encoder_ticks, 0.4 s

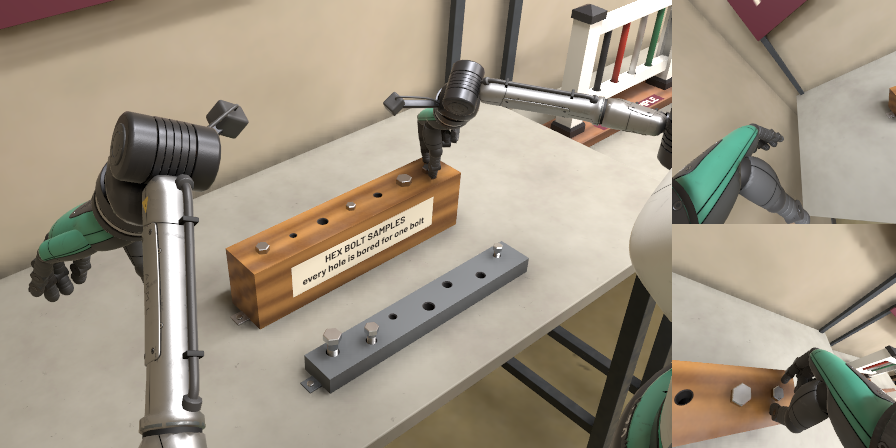R joints 69 74 -62 85 50 -76 66, 538 -544 127, -1 0 -100, 60 -80 -1, 19, tips 16 24 124, 15 72 125, 7 44 67, -10 41 60, -21 39 55. L joints 98 35 -60 89 63 -97 45, 577 144 354, 0 0 -100, -100 0 0, 96, tips 15 12 123, 21 -106 124, 4 -106 125, -13 -107 122, -28 -104 102. Torso joints 278. Base. Camera 132 515 837, 39 -70 -60, -88 -48 -1
2837,2892,1338,3020,2613,1184,2796,19,16,24,124,15,72,125,7,44,67,-10,41,60,-21,39,55,3166,2452,1363,3060,2761,943,2554,96,15,12,123,21,-106,124,4,-106,125,-13,-107,122,-28,-104,102,278,0,0,2048

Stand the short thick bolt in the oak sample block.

2855,2890,1352,3051,2614,1138,2803,17,15,24,124,15,70,125,7,43,73,-10,40,64,-21,39,57,3166,2452,1363,3060,2761,943,2554,96,15,12,123,21,-106,124,4,-106,125,-13,-107,122,-28,-104,102,278,0,0,2048
